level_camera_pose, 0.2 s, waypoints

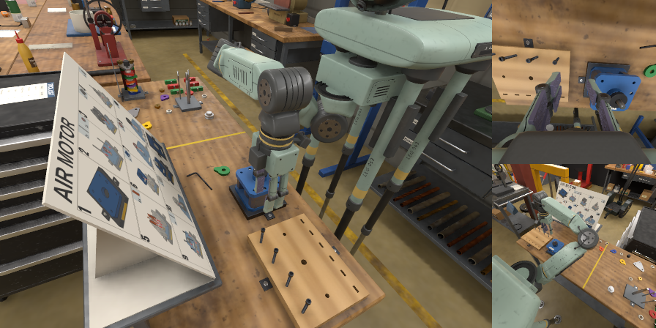R 74 410 390, 0 100 1, -50 -1 87, 46. Base. Camera 524, 4 64 77, 100 -7 0
R518602348500600501450499587046 B500500500

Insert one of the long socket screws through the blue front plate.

R519608337500600500448500585046
